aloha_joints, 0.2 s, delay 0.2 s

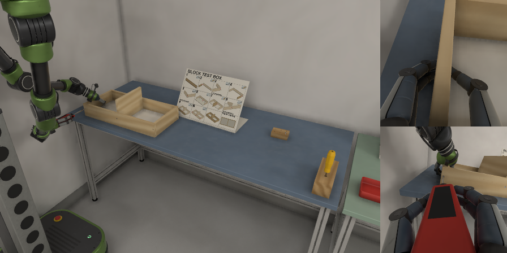R joints -72 13 39 -124 -39 -142, 416 199 51, 100 1 -6, 2 -96 26, 35, tips 0 -26 144, 12 26 146, -12 26 146. L joints 5 19 53 57 -51 42, 701 203 27, 66 5 -75, 4 -100 -3, 8, tips 0 12 144, 12 -13 146, -12 -14 146. Torso joints 697. Base. Camera -564 -1233 905, 74 44 -50, 51 -86 -1
[0.088, 0.334, 0.927, 0.998, -0.883, 0.727, 0.06, 0.000, 0.012, 0.144, 0.012, -0.013, 0.146, -0.012, -0.014, 0.146, -1.254, 0.231, 0.672, -2.157, -0.675, -2.476, 0.28, 0.000, -0.026, 0.144, 0.012, 0.026, 0.146, -0.012, 0.026, 0.146, 0.697, 0.000, 0.000, 0.000]

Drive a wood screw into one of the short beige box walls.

[0.087, 0.306, 0.926, 1.028, -0.857, 0.680, 0.00, 0.000, -0.025, 0.118, 0.012, 0.018, 0.129, -0.012, 0.018, 0.128, -1.230, 0.238, 0.670, -2.184, -0.659, -2.451, 0.16, 0.000, 0.014, 0.123, 0.012, -0.007, 0.133, -0.012, -0.008, 0.133, 0.697, 0.000, 0.000, 0.000]
